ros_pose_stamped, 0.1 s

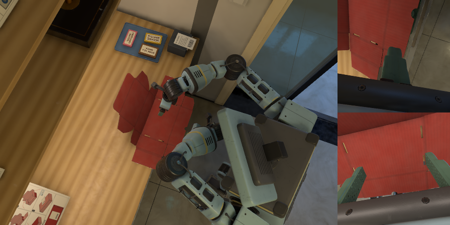R 575 -90 140, 14 6 -99, 24 -97 -2, 99. L 389 -35 111, 50 9 -86, -85 -15 -50, 0. Base. Camera 348 429 1591, 12 -32 -94, -85 -52 7
right_pose: {position: {x: 0.5746, y: -0.0901, z: 0.1398}, orientation: {x: -0.990, y: -0.117, z: -0.071, w: 0.021}}
right_gripper: {position: 0.0990}
left_pose: {position: {x: 0.3889, y: -0.0354, z: 0.1112}, orientation: {x: -0.738, y: 0.622, z: -0.168, w: 0.200}}
left_gripper: {position: 0.0000}
base: {forward: 0.0000, left: 0.0000, turn_left: 0.000}

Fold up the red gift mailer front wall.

right_pose: {position: {x: 0.5751, y: -0.0895, z: 0.1394}, orientation: {x: -0.990, y: -0.117, z: -0.071, w: 0.021}}
left_pose: {position: {x: 0.3895, y: -0.0349, z: 0.1109}, orientation: {x: -0.738, y: 0.622, z: -0.168, w: 0.200}}
left_gripper: {position: 0.0003}
base: {forward: -0.0120, left: -0.0195, turn_left: 0.034}
